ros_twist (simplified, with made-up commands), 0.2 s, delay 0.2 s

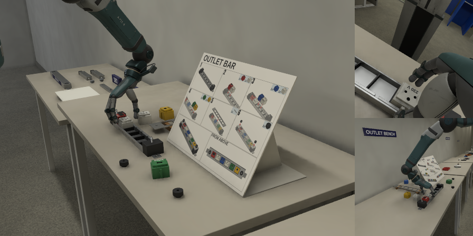R 513 128 897, 0 -27 -96, -100 1 0, 58, tips 15 11 124, 24 82 125, 6 85 125. Base. Camera 61 -1153 1343, 43 84 -32, 88 -47 -6

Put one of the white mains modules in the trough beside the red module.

twist: {linear: {x: -0.001, y: -0.003, z: 0.014}, angular: {x: 0.00, y: 0.00, z: 0.00}}
gripper: {position: 0.054}
thumb: {thumb_x: 0.000, thumb_y: 0.000, thumb_z: 0.000}
index: {index_x: 0.000, index_y: 0.000, index_z: 0.000}
middle: {middle_x: 0.000, middle_y: 0.000, middle_z: 0.000}
cmd_vel: {linear: {x: 0.000, y: 0.000}, angular: {z: 0.00}}
